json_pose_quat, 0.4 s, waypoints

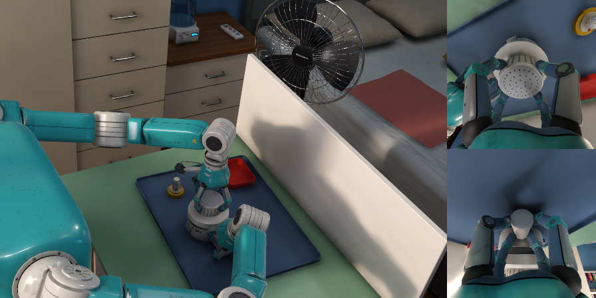R 531 -76 831, 5 51 -86, -65 67 36, 32, tips 0 -23 123, 25 0 123, 0 22 122, -22 0 122. L 537 6 912, 0 0 -100, -30 96 0, 62, tips 0 38 123, 39 0 123, 0 -38 123, -36 0 122. Base. Camera -166 -928 2002, 48 62 -62, 84 -53 12
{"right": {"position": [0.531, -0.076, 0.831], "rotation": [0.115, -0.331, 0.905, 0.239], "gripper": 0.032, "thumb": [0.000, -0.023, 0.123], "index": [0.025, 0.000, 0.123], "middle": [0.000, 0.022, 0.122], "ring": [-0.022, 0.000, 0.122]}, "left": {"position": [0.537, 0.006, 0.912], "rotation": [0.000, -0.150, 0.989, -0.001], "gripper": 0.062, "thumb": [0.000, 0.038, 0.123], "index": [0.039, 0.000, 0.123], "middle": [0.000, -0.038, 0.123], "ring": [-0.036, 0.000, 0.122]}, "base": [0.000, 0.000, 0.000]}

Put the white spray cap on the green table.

{"right": {"position": [0.532, -0.078, 0.830], "rotation": [0.110, -0.328, 0.909, 0.231], "gripper": 0.017, "thumb": [0.000, -0.003, 0.113], "index": [-0.003, 0.000, 0.108], "middle": [0.000, -0.004, 0.107], "ring": [0.005, 0.000, 0.106]}, "left": {"position": [0.525, 0.010, 0.958], "rotation": [-0.001, -0.142, 0.990, -0.002], "gripper": 0.048, "thumb": [0.000, 0.010, 0.112], "index": [0.000, 0.001, 0.106], "middle": [0.002, -0.001, 0.106], "ring": [-0.001, 0.001, 0.106]}}
